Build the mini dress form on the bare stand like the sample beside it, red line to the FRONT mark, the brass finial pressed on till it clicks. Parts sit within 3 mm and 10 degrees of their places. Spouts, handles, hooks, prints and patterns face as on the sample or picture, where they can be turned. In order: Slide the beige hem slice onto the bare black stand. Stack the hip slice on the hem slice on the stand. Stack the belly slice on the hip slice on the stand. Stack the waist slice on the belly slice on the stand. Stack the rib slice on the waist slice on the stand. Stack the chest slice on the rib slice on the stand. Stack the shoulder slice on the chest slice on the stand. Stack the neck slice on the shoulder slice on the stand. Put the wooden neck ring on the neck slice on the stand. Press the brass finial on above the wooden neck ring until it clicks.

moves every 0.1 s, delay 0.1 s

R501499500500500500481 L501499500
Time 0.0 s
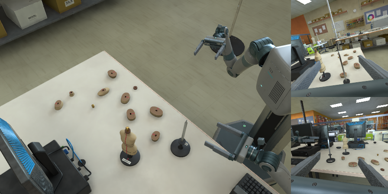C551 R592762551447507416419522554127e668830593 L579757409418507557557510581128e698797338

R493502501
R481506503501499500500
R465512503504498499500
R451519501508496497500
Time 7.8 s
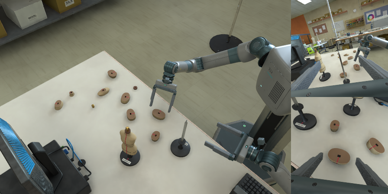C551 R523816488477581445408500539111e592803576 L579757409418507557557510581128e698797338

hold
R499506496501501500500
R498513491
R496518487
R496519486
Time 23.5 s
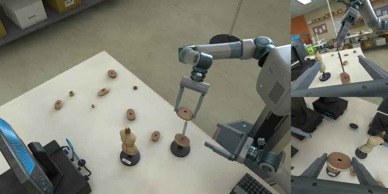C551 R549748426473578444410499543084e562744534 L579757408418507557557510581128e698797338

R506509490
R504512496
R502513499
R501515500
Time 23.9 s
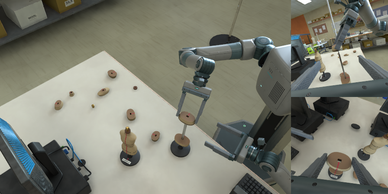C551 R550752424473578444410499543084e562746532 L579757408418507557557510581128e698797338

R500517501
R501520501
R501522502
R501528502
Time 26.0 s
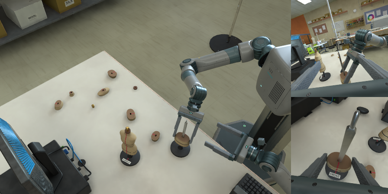C551 R550798423473578444410499543106e569776541 L579757408418507557557510581128e698797338

hold
hold
R502494505 L502495497
R506485512 L505490488500499499500
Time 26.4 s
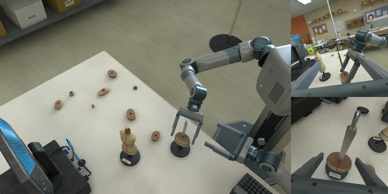C551 R550798423473578444410499543108e569776541 L579757408418507557557510581128e698797337

R509474523 L509481476500498499500
R513464534 L514472466501498498500
R512464546 L520463461501498499500
R510470557 L524457460500498499500
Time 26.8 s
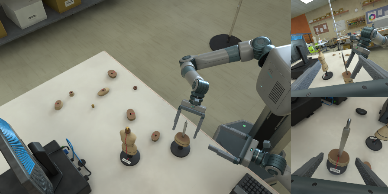C551 R554788435472578443410499543108e568772548 L584748397417508555555508583128e705788332

R507479565 L528453463500499500500
R504486570 L531451467
R503491571 L534451472500501501500
R502494571 L535452478499502502500
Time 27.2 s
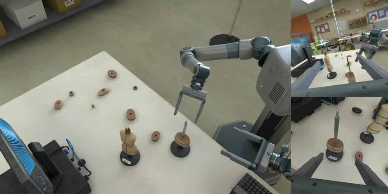C551 R555783456472578443410499543108e570769567 L594733386417508555555508583128e715776327

R502496572 L532457484
R502496572 L527466489499502502500
R502498572 L519477494
R502499571 L511487498
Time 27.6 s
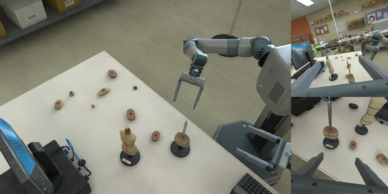C551 R555782476472578443410499543108e579767591 L601723382418507556557510582128e718774327

R502501571
R502503571
R502505571
R503507571
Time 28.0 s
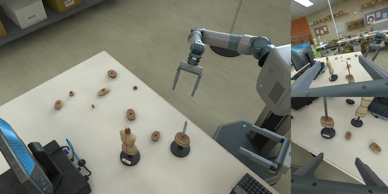C551 R555783499473578443410499543108e594763613 L602721382418507556557510582128e718774326

R503509570
R502512570
R502516569
R502520568500500500500
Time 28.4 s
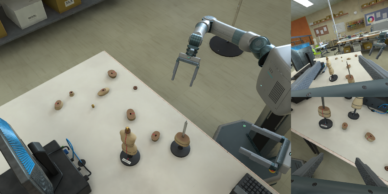C551 R555787521473578443410499543108e614752632 L602721382418507556557510582128e718774327

R502523565
R501526561
R501525552
R501522541
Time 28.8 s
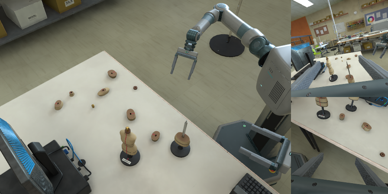C551 R556796542473578443409500542108e631737641 L602721382418507556557510582128e718774326

R501516527
R501509515
hold
hold
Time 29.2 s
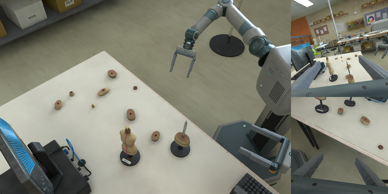C551 R555800548473578443410500543108e635731643 L602721382418507556557510582128e718774326

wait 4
L502499500
hold
L502498500
hold
hold
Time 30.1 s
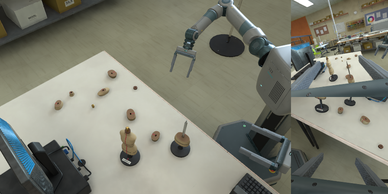C551 R556800548473578443410500543108e635731643 L602721382418507556557510582128e718773326

B501499500
B502496500
B504492501
B507488502
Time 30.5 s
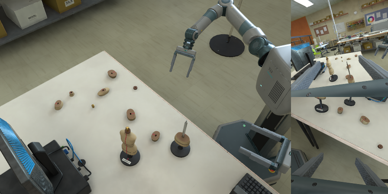C551 R554800549473578443409499542108e634731644 L601721383418507556557510582128e717773328

B510483502
B512479503
B514475503
B516472504
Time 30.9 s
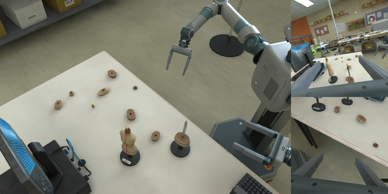C551 R546800554473578443409499542108e625732650 L595721389417507556556510582128e711773335

B519468504
B521464505
B523460505
B525457506
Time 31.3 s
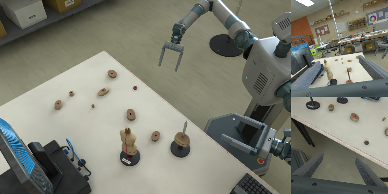C551 R533800564474578443409499541108e610732661 L583721400416507554555510583128e700773347

B527454506
B528452507
B529449507
B531446507
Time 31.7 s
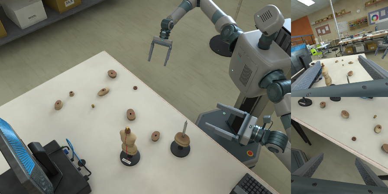C551 R514800577475578442408500539108e589732676 L568721414415507553553510584128e686773364

B533444507
B534442508
B535440508
B536438508
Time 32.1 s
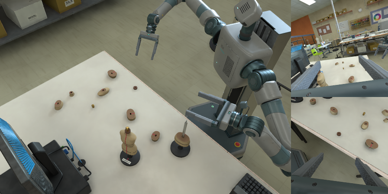C551 R487800595477578442407500536108e564732693 L546721433414507550551510585128e667773383

B536437508
B537436509
B538435509
B538435509
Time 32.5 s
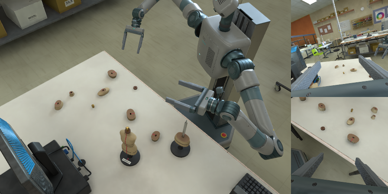C551 R465800609478578441406500534108e535731711 L527721449413507548549510587128e647773404

B538435509
B538435509
B538435508
B537436508
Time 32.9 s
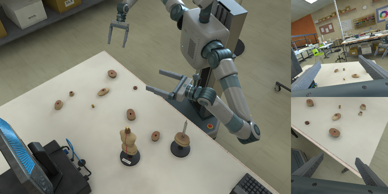C551 R434800627480578441405500531108e505731729 L501721469411507546546510588128e625773425

B536437509
B536438509
B535439508
B534441507
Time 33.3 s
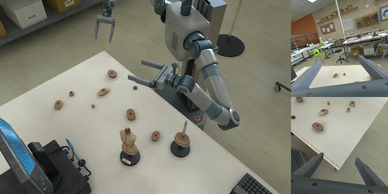C551 R411800640481578440404500529108e477731746 L482721483410507544544510589128e604773445

B533443508
B532446508
B530448507
B529450506
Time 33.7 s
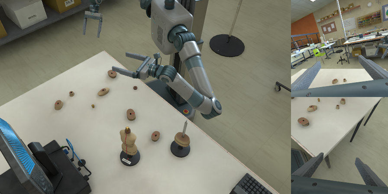C551 R388800653483578440404500527108e451731759 L461721497409507542542510590128e585773461

B527453506
B525457506
B523460505
L503500499 B522463505
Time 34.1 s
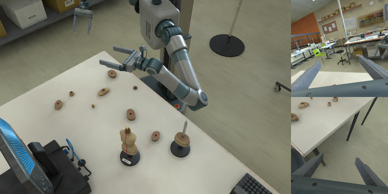C551 R369800662484578439403500525108e430731770 L445721508409507540541510591128e569773474

B520466505
B517470504
B514474503
B512479503
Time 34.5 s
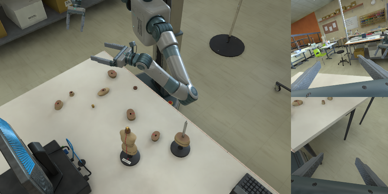C551 R356800669485578439403500524108e415731777 L434721516408507539540510591128e558774483

B510483503
B508486502
B506490501
B503495500
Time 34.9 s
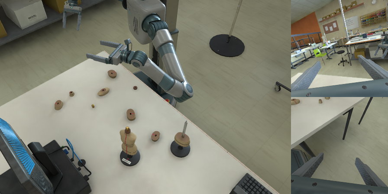C551 R349800672485578439403500524108e408731781 L428721519408507539539510591128e553774488

hold
hold
hold
hold
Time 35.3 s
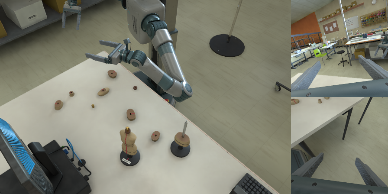C551 R350800672485578439403500524108e408731781 L429721519408507539539510591128e553774488

hold
hold
hold
L491506496500499500460
L479514492500496499460
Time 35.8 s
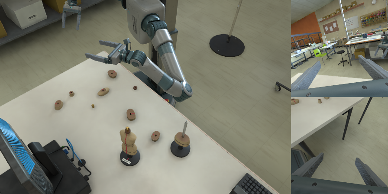C551 R349800672485578439403500524108e408731781 L428722519408507538539510591127e553773488

L467522487499490496460
L460527484498485494480
L461528484498481492500e501448485
L465527484498480492500e484472487
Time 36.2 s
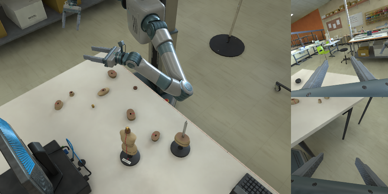C551 R349800672485578439403500524108e408731781 L418728515405512528530509595075e553763484

L468526484499478491500e463503489
L468525484500477491500
L467525484501476491500
L467525485501476491500
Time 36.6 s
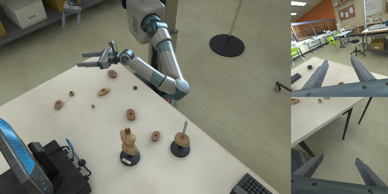C551 R349800672485578439403499524108e408732781 L407738510403522506508508599075e539766481

L468525486501476491500
L468526487502476491500
L469526489502476491500
L470528490503476491500
